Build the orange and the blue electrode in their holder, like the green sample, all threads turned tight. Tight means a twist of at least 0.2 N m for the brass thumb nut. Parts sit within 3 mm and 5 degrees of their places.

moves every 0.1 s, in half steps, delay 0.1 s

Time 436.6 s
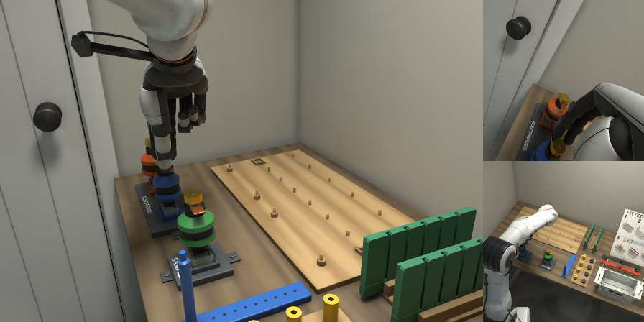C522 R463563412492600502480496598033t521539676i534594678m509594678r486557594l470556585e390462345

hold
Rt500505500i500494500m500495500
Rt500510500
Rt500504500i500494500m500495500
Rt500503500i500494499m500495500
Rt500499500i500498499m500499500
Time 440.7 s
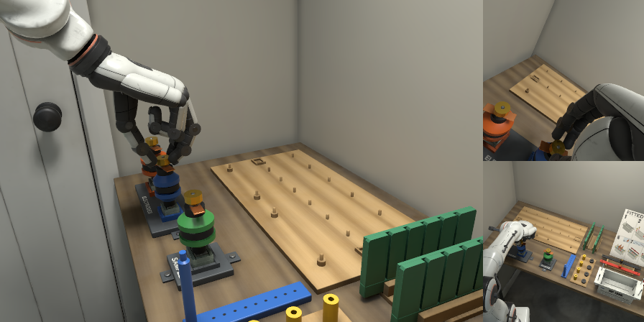C522 R461563412500600508589496545019t521547675i535589679m509586677r485561579l469559572e359462327

R501498498500474500500t500492501i500506500m500509501r501498503l501498503
R501498498500472500500t500492501i499506500m500509501r500498505l500498504
R501500498499470502500i499503500r500497510l501497508
R501500498500468500500m500501501l501499506
R503500499500464500500t501498501r500500505
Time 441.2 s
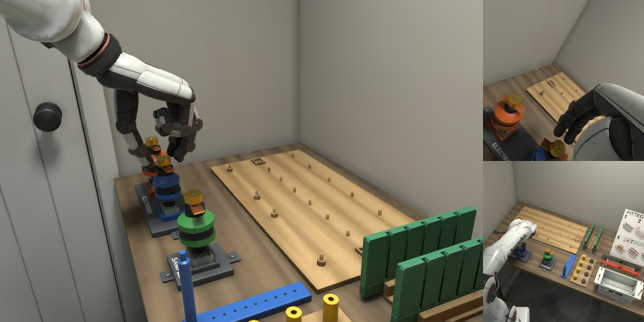C522 R461563412498600507574497567035t521539676i534595678m509595677r486558587l469556579e360462330

R503500499500464500500t501499500r500500503l501500502
R503500499500464500500r500500503l500500502
R501500498500464500500r500500503l500500502
R502500497500464500500r500500502l500500502
R503500499502464501500r500499502l501500502
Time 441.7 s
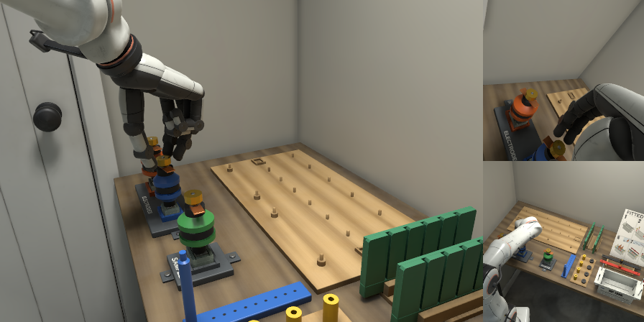C522 R462563412496600506547497588035t521538676i534595678m509595678r486558593l469556583e366461335

R503500499502464501500
R501500498499464502500l501499501
R501500498499464502500
R503502499499466502500
R502502501500464500500
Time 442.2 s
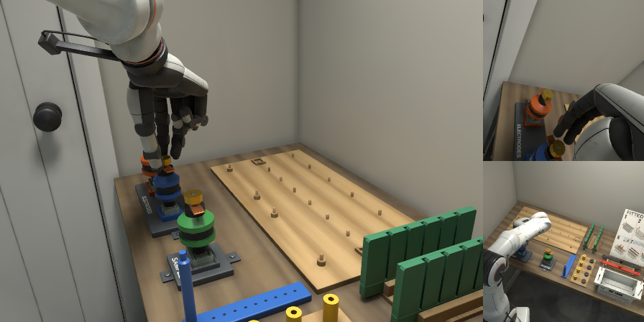C522 R462563412494600505515496599035t521538676i534595678m509595678r486557594l470555585e376460340

R500502500500464500500
R500502500499464502500
R500502500499474502500
R500500500
hold
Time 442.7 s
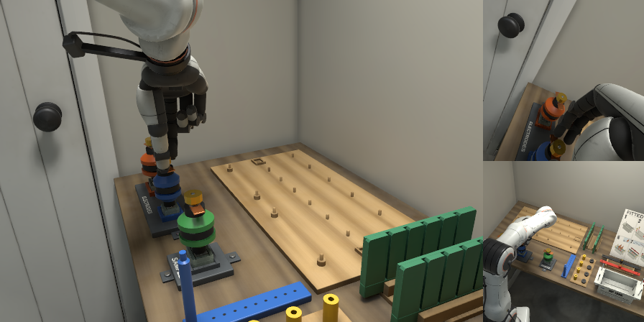C522 R463563412493600503486496599035t521538676i534595678m509595678r486557594l470555585e387461344

hold
Ri500498500m500499500
Rt500505501i500492500m500493500
R498500499t500511501i500494500m500489500
Rt500510500i500493499m500494499
Ri500494499m500496499
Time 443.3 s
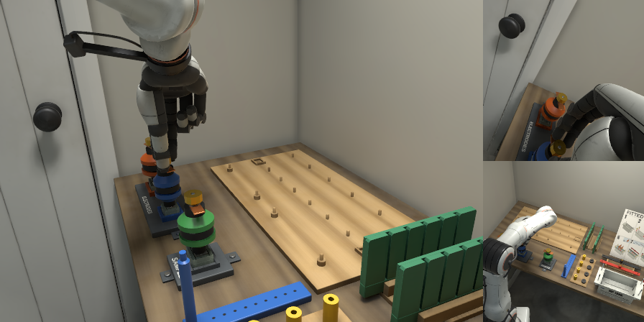C522 R462563412493600503486496599021t522545677i534589678m509586678r486557594l470555585e388461344

Rt500506498i499495499m500496499r500501499
Rt502518493i498491497m500490496r500500496l500501497
Rt502525491i498489496m499488495r500500496l501501496
Rt502522492m499490495r500500496l501501496
R501498498500510500500t502524492i498487496m499488495r500500496l501501496
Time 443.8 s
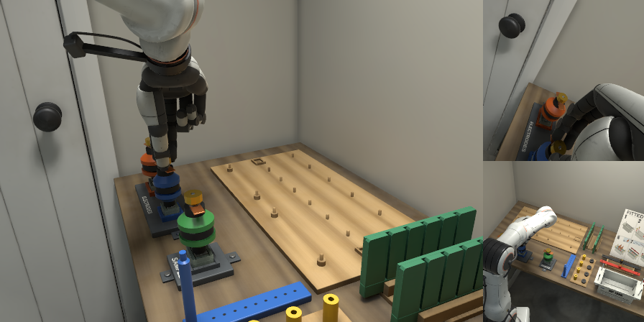C522 R462563412493600503486496599015t522549676i534586678m509584678r486557590l470556581e388461344

R499498497500526500500t503526491i497486496m500487495r500500496
R497498498500534500500t503527490i497486495m500487494r500501496l500501497
R497498498501538498500t504530489i497485495m500485494r500501496l500501497
R497498498501540498500t504531488i497484494m499485493r500501496l500501497
R497498498501540498500r500501496l500501497
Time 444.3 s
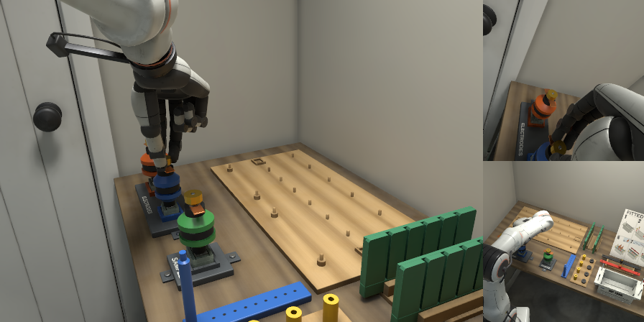C522 R462563412493600505513496599015t521548676i534585678m509584678r486558584l470558576e381460341

R497498498499538497500t504529490i498486495m499486494l500501497
R498496496498538499500t504527490m499487494r499502498l500501498
R498496499500538500500i498487495r499502498
R498498499501538498500t503525492i497488496m500488495
R497498498501538498500t504523492m500490495r500502499
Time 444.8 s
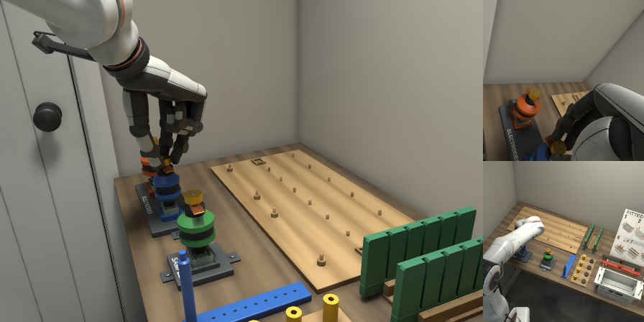C522 R462564412495600507548497588014t521549676i535585678m508583677r486560580l469559572e369460337

R496496499501538498500m500490496
R497496501498536499500t504522493
R497496501498534499500t504521493i497488496
R497498501500534500500t504520493m500490496
R498498499500532500500m500491496
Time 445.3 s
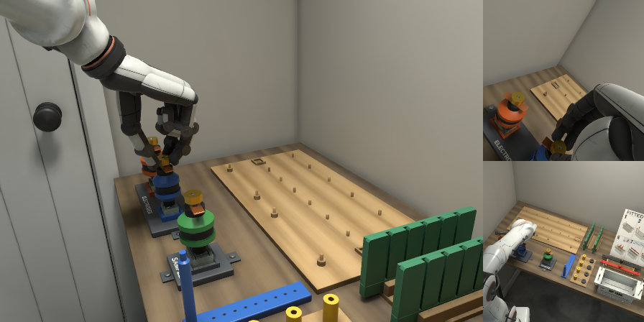C522 R461563412498600508575497566014t521549676i534586678m508584677r486561580l469559572e361461331

R498498499500530500500
R497498501500528500500
R497498501500530500500
R499498502500528500500t504522493i498487496m500490496
R500498500500522500500
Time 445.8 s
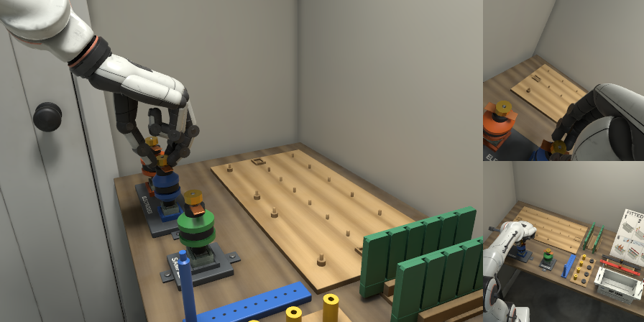C522 R461563412500600508590496542014t521549676i534586678m508584677r486561580l469559572e359462327

R500498500498514499500
R500498500t504520494i497488496m500491496
hold
Rt504518494i497489496m500492496
Rt504517494
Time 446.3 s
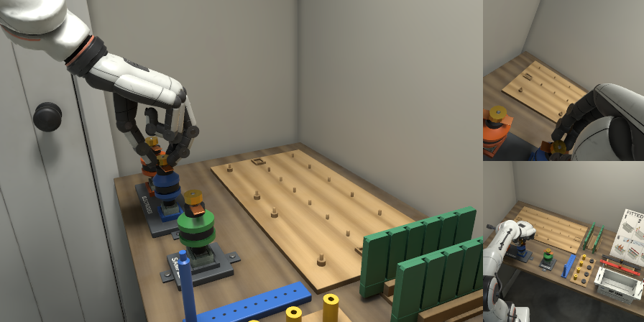C522 R461563412501600508594496535014t521549676i534586678m508584677r486561580l469559572e360462326

Rt502511497i498493498m500495498
R501498498500494500500t500503500i500498500m500499500
R501498498500490500500t500499500i500501500m500501500
R501498498500488500500i500501500m500501500
R499496497502486501500t500499500i500502500m500502500
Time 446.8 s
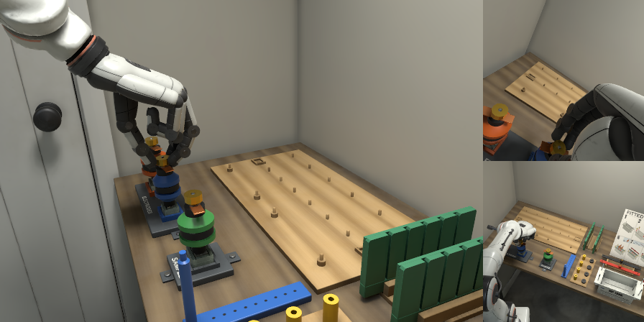C522 R461563412501600507592496540018t521547677i535587679m508585678r486561580l469559572e360462326

R499496497500480500500t500499500i500502500m500503500
R502498497500474500500t500494500i500506500m500507500r500499502l500499502
R504500498500470500500t500492500i499507500m500508500r500500505l501496504
R504500498500468500500r500498505l500499506
R501500498500468500500m501503500r500495506l501499504
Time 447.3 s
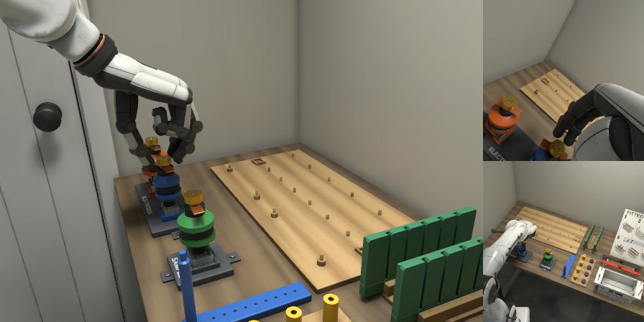C522 R462563412499600507580497560033t521540677i534595679m508593678r486560583l469557576e360462328

R501500498500466500500t501499500i500500499r500497506
R501500498500466500500r500498505l500500502
R503498499502466501500l500500502
R503500499502464501500r500500503l500500502
R503500499500464500500l501500502
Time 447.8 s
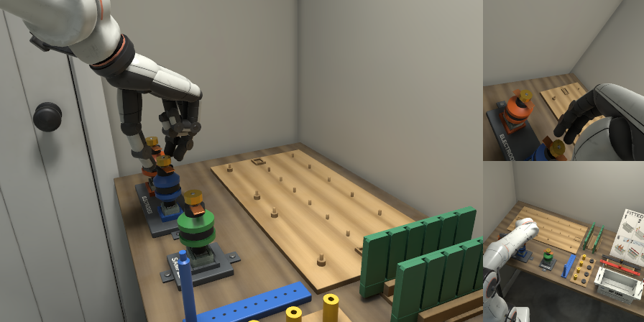C522 R462563412497600507557496582036t521538677i534595678m509595678r486556591l469557580e363461333

R501500498500464500500r500501502l501500502
R501500498500466500500r500501502l500500502
R503500499499466502500l500499502
R503500499499464502500
R501500498499464502500l501499501
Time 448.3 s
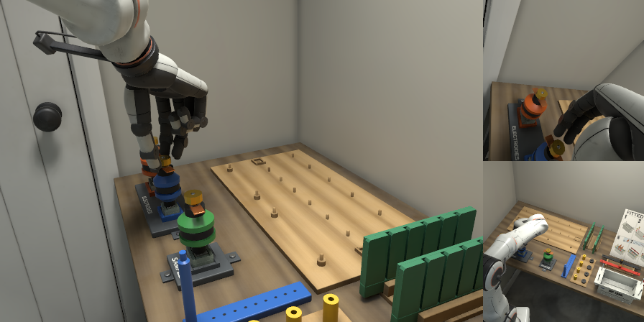C522 R462563412495600505527496596036t521538677i534595678m509595678r486557594l469556583e373460338

R500502500499466502500l501500501
R502500501500466500500
R502500501502466501500
R500502500499464502500
R500504500499464502500
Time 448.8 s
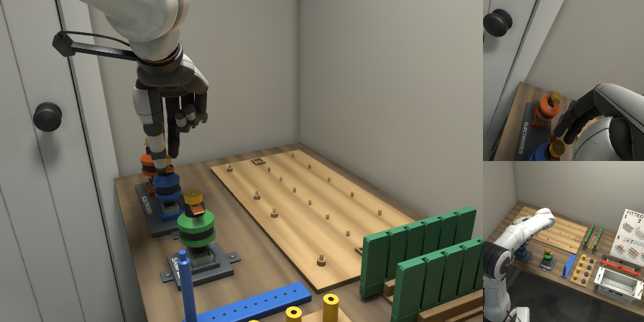C522 R463563412494600504493496600036t521538677i534595678m509595678r486557594l470556584e384461343

R500502500499466502500
R500500500499466502500
R500500500499474502500
R500500500
hold
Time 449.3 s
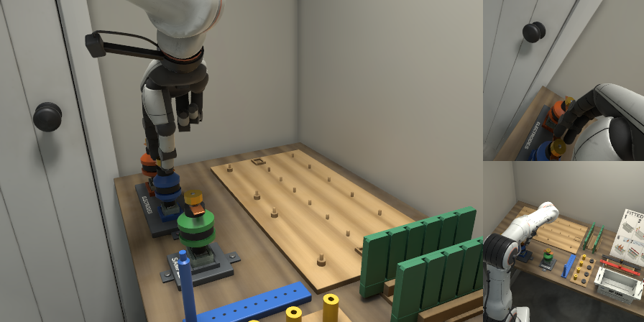C522 R463563412493600501466497594036t521538677i534595678m509595678r486557594l470556584e394462347

R498498499500500500500
hold
Rt500501500i500501500
Rt500506500i500495500m500494500
Rt500511500i500489500m500489500
Rt500505500i500489500m500494500
Rt500504500i500496500m500495500
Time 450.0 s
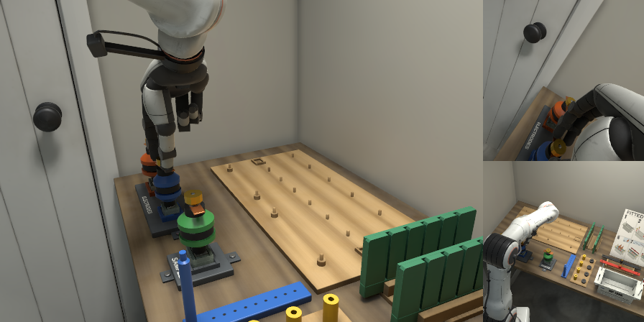C522 R463563412492600501465497594024t522544677i534590678m509589678r486557594l470556584e395463347

Rt501510497i499497499m499495498r500500499l500500499
Rt503530489i498488495m499486494r500500496l500500497
Rt504541482i497481492m499481490l501500496
Rt503531488i497484494m499485493r500500496l501501496
R498498499500510500500t503527489m499488494r500500496l501501496
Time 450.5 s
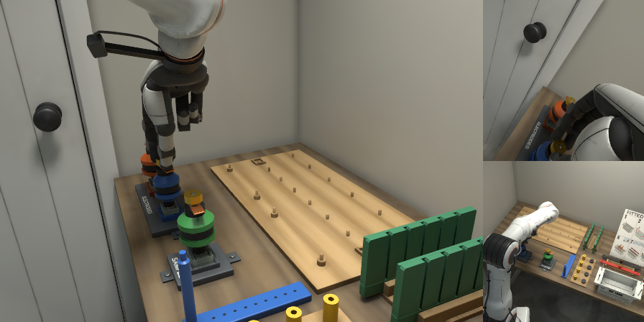C522 R463564412492600501465497594013t522550675i535587678m509583677r486557591l470556582e395463347

R499498497500526500500r500500496l501501497
R498496496500536500500t503529489i496483494r500501496l500501497
R498496496501538498500t504532487i496481493m500486494r499501496l500501497
R497496498501538498500t504536485i496479492m500485493r499501496l500501497
R497496498501540498500t504536484m500484493r499501496l500501497
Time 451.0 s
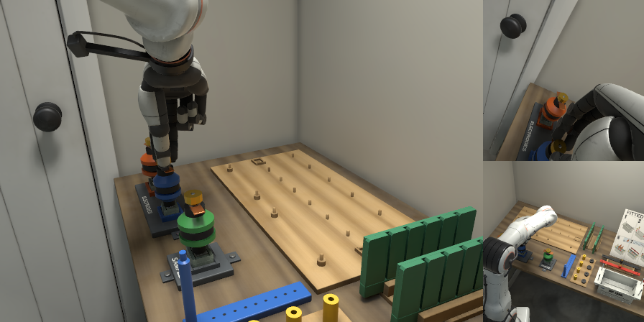C522 R463564412492600502488497599013t521550675i534587678m508583676r486558585l470558576e388461344

R498496499501538498500t504535485m500485493r500501497
R497496498501538498500t505534486i496480493r500502498l500501498
R497496498501538498500t505532487m500485493r500502498
R497496498501538498500t505531487i496481493m499486493
R498496499501538498500t504530488i496482493m499487494r499502499
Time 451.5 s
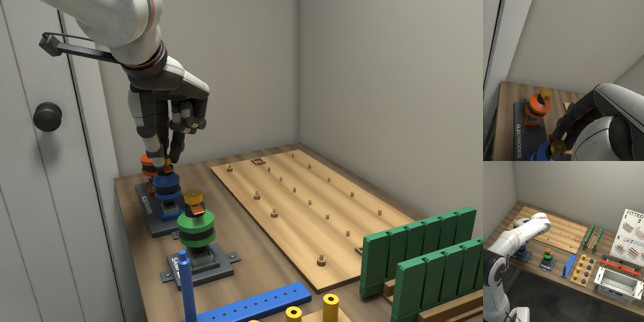C522 R462564412494600505525497597013t521550675i534587678m509583677r486560580l469559572e375460339

R497496498501538498500t504528489i497483494
R497496498501538498500i497483494m500488495
R498496499498538499500t505527490
R497498501498538499500
R496498499500538500500
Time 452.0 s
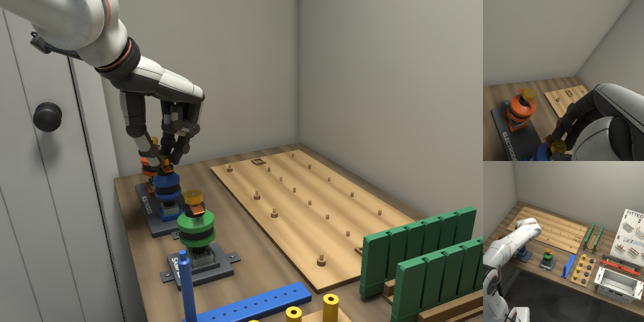C522 R462563412496600507558497582013t520550675i534586678m508584677r485561580l469560572e365461334

R497496498501536498500t505526490i496484494
R498498499500532500500
R497498501500530500500
R497498501500530500500
R497498501500530500500t506528489i497482493
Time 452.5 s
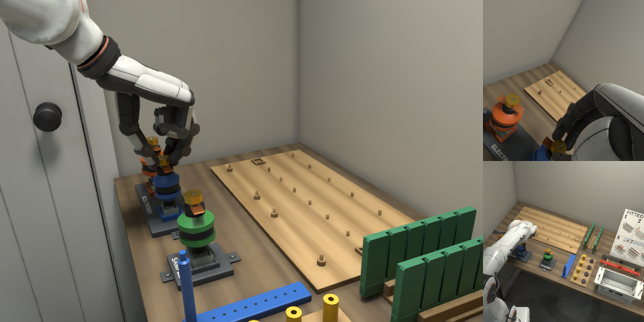C522 R461564412498600508581497559014t520550675i534586678m508584677r485561580l469560572e360462329

R500496500498520499500
R500496500498510499500
hold
hold
R501498498500494500500t506524492i496485495m500489495
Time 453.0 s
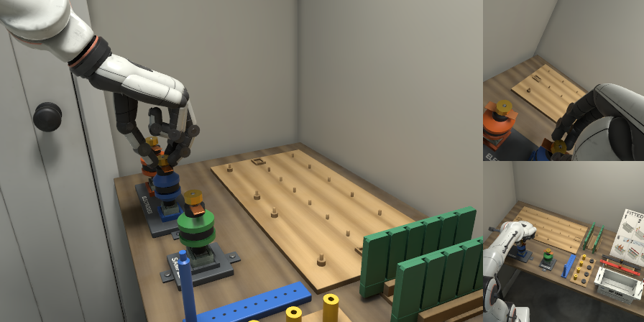C522 R461563412500600508589496546013t519550675i535586677m508584677r485561580l469560572e359462327

R501496498500486500500t503510497i498494498m500495498
R501496498500484500500t499500500i501500500m500501500
R501498498500484500500t499499500i501501500
R502498497502480501500t499499500i500501500m500502500
R502498497502474501500t500499500i499502500m500502500
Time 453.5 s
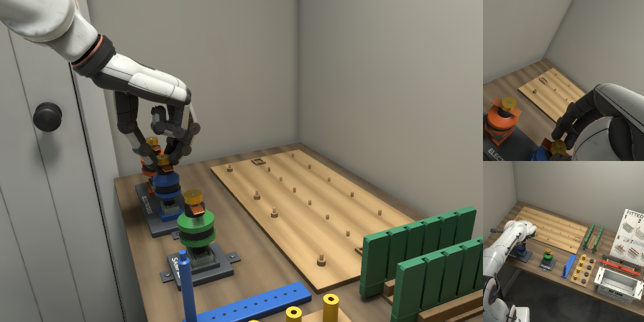C522 R461563412500600507583496556017t519548676i535588678m508586678r485561580l469560572e359462328

R503498499500470500500t500496500i500504500m500505500r500500501l500500501
R503498499500466500500t501490500i499509500m500508500r500500504l500499502
R503500499500464500500t502492500i499506500m501507500r500497508l501497507
R501500498500462500500i499502500r501495507l501498504
R501500498500462500500r500498507l501498507
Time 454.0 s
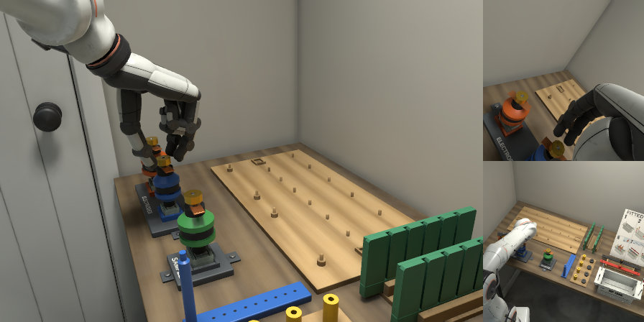C522 R462563412497600507563496578034t520539676i534596678m508594677r485560584l469558575e363461333

R502500497500464500500t501499501r500499506l501499506
R503500499499464502500r500500503
R503500499499464502500r500500503
R501502498500464500500l500500501
R501502498502466501500
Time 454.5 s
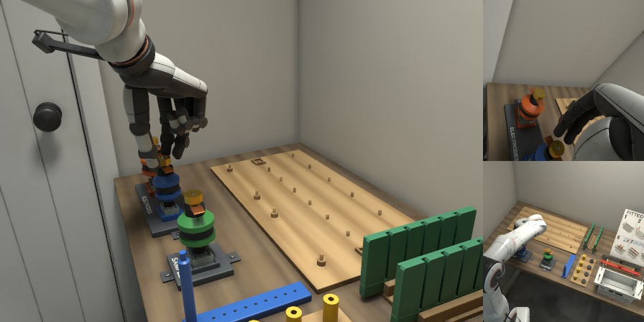C522 R462563412495600505532497595036t521538677i534595678m509595678r486557593l470556584e372460338

R503502499501464503500
R503502499499464502500
R500502500499464502500
R500502500499466502500
R500500500500476500500
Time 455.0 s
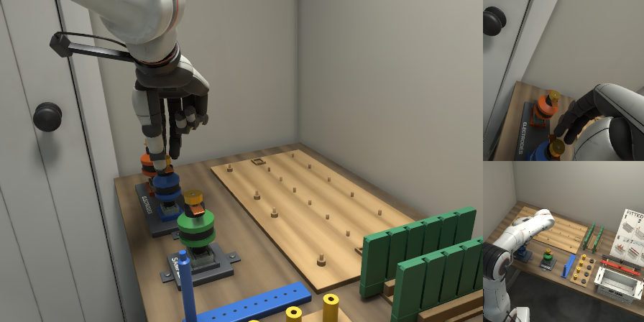C522 R463563412493600504498496600036t521538677i534595678m509595678r486557594l469556584e384460343

R500500500500490500500
hold
hold
R498500499499490502500
R498500499500482500500
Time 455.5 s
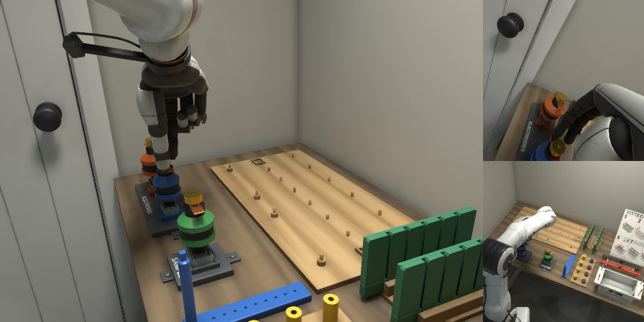C522 R463563412493600503487496599036t521538677i534595678m509595678r486557594l469556584e387461344

R500500500500486500500
hold
hold
Rt500504500i500498500m500498500
Rt500506500i500492500m500496500
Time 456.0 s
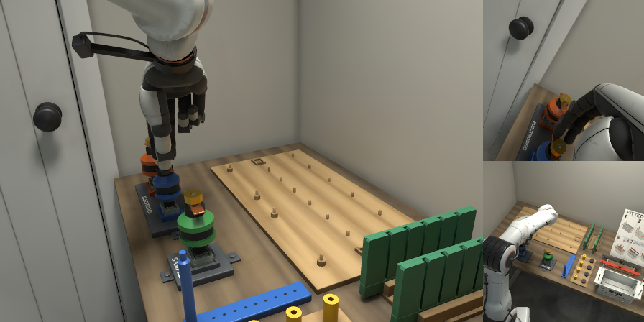C522 R463563412493600502478496598036t521538677i534595678m509595678r486557594l469556584e391462345

Ri500495500m500496500
Rt500505500i500495500m500496500
Rt500504500i500496500m500496500
Rm500496500
Rt500504498i500498499m500499499r500500499
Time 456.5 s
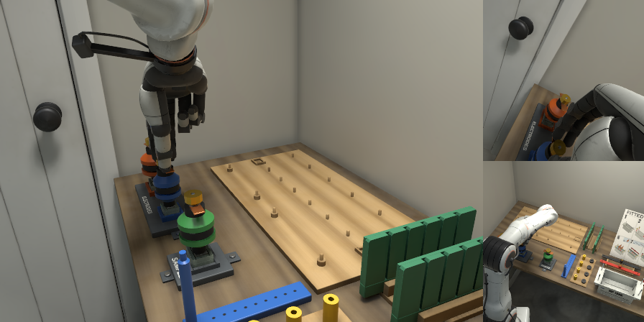C522 R463563412493600502478496598022t522545677i534588678m509589678r486557594l469556584e391462345

Rt501513496i499494498m500496498r500500496l501500497
Rl501501496
Rt501513497i498492498m500496499r500500496
Rt502516495i498490497m500494498r500500496l501501496
Rt502519494i498488496m499492497r500500496
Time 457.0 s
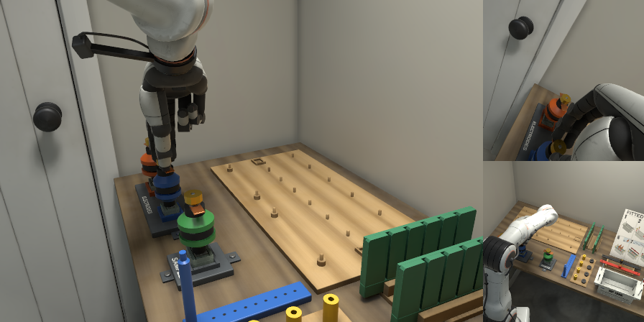C522 R463564412493600502478496598017t522549676i534587678m509587677r486557590l470557581e391462345

Rt502518494r500501496l500501497
Rt502521493i498486496m500491497r500501496l500501497
Rt504531487i497481493m500487494r500501496l500501497
Rt504533487m500487494r500501496l500501497
Rt504533487i496480493m499486494l500501497
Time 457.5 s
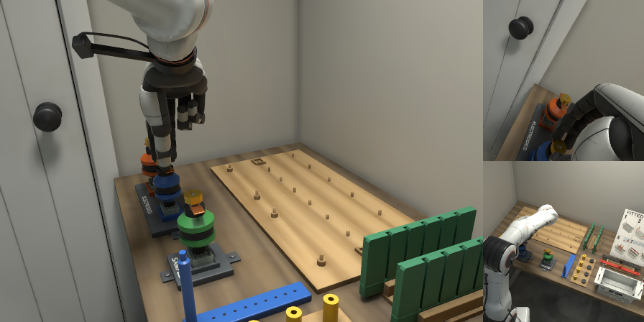C522 R463564412493600502478496598014t522550676i534586678m509585676r486558583l470558575e391462345

Rr499502498
Rt505538484i495477492m499485493
Rt504533487i496479493m500488495r499502499
Rt504532487i496479492
Rt503531488
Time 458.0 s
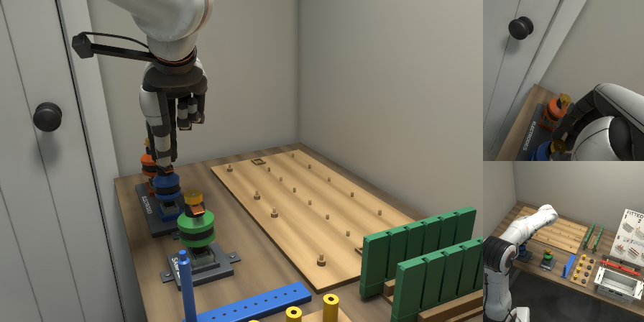C522 R463564412493600502478496598013t522551676i535587679m508583676r485560580l469559572e391462345

R498498499500506500500t503528489i496480492m500490495r500501499
R498498499500516500500t503527489i496481493
R498498499500524500500t503529489i496481493
R498498496500526500500
R498498496501526498500t505535485i495478491m500487494
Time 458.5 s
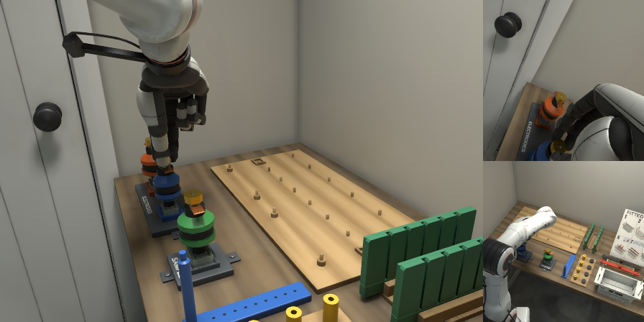C522 R463564412492600503491497600013t521551676i535586678m508583676r486561579l469559572e387461344

R498498499501524498500t506539483i495476491m500484493
R498498499500524500500t506532487i495479492m500487494
R498498499500526500500t507528489i496481493m500489495
R498498496501526498500t509532487i495480492m500486494
R497498498501526498500t509529489i496481493m500487494
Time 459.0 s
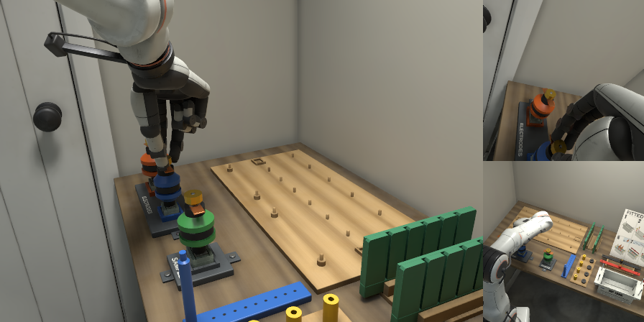C522 R462564412493600505515497599013t518551676i535586678m508584677r486561579l469559572e379460341

R498498499501522498500
R498498499500514500500t509533486i495479492m499486493
R499498497500510500500t509537484i495477491m499484492
R501498498498510499500t510539483i495476490m499483492
R500498500499510497500t511540482i495475490
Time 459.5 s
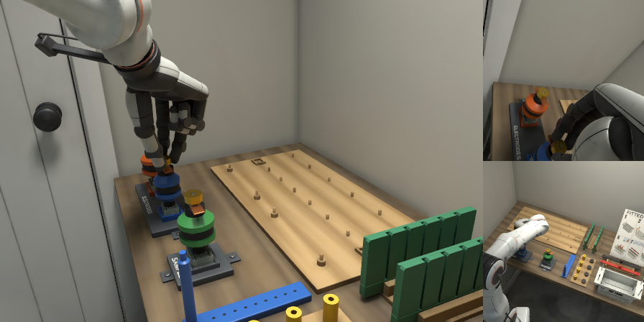C522 R462564412494600506531496595012t519551675i535586678m508584676r486561579l469559572e374460339

R498498499501508498500m500483492
R498498499500508500500t511539483
R500498500500510500500
R500498500500510500500t511537483i494476490m500484492
R498498499500510500500t511537484m500485493
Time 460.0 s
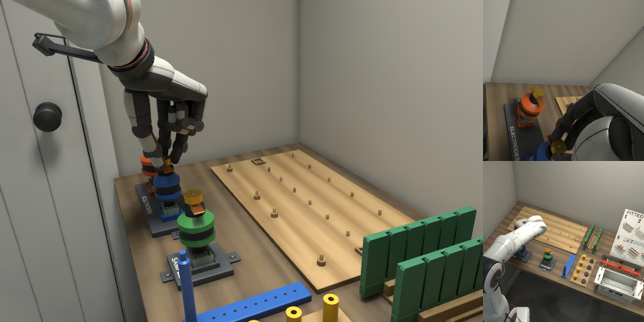C522 R462564412495600506538497592012t519551676i535586678m508584676r486561579l469559572e371460338

R499498497500510500500
R499498497500508500500
R500500500500498500500
R500498500500496500500
hold
